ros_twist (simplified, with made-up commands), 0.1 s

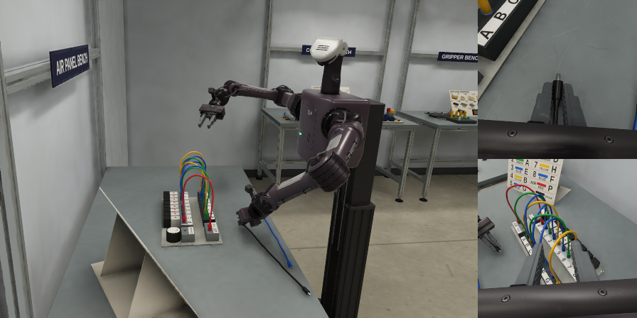R 498 -309 346, 44 76 -47, 87 -50 0, 33. L 379 47 34, 22 -70 -68, -95 -30 1, 12. Base. Camera 705 1451 742, -20 -93 -30, -98 19 5

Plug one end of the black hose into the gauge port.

right_twist: {linear: {x: 0.000, y: 0.000, z: 0.000}, angular: {x: 0.00, y: 0.00, z: 0.00}}
right_gripper: {position: 0.033}
left_twist: {linear: {x: 0.038, y: 0.138, z: 0.096}, angular: {x: -0.11, y: 0.63, z: 0.77}}
left_gripper: {position: 0.000}
cmd_vel: {linear: {x: 0.000, y: 0.000}, angular: {z: 0.00}}
